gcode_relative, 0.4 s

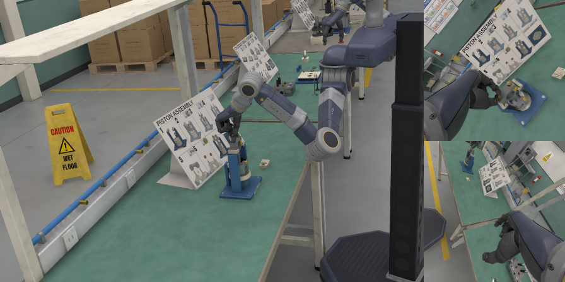R 342 -303 353, 0 0 -100, 50 87 0, 49, tips 15 3 125, 15 90 125, 6 44 74, -10 40 66, -22 39 60. L 322 542 218, 0 0 -100, -100 4 0, 0, tips 5 -38 125, 25 -55 126, 7 -45 69, -10 -41 62, -22 -41 56. Base. Camera -644 1756 874, 61 -69 -39, -78 -61 -13

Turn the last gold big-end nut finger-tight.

T1 G91 G1 X-0.2 Y0.3 Z0.1 A0.0 B0.0 C0.0 S49.1
T2 G91 G1 X0.3 Y0.0 Z-0.1 A0.0 B0.0 C0.0 S6.9
T2 M100 (thumb) 7.4 7.0 -0.2
T2 M100 (index) -6.8 -7.0 0.0
